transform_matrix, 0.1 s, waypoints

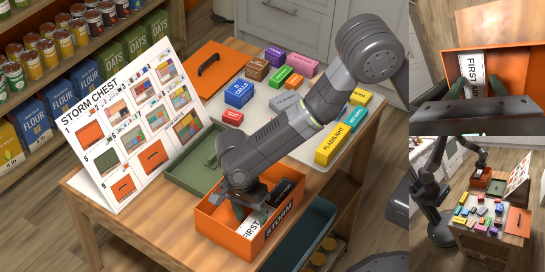R 410 378 66, -24 0 -97, 97 -1 -24, 61. Camera -39 1092 1215, 44 -54 -71, -80 -60 -4
matrix: 0.006 0.970 -0.242 0.410 1.000 -0.006 0.001 0.378 -0.001 -0.242 -0.970 0.066; gripper: 0.061

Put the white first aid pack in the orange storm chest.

matrix: 0.014 0.973 -0.231 0.410 1.000 -0.013 0.005 0.378 0.002 -0.231 -0.973 0.066; gripper: 0.048
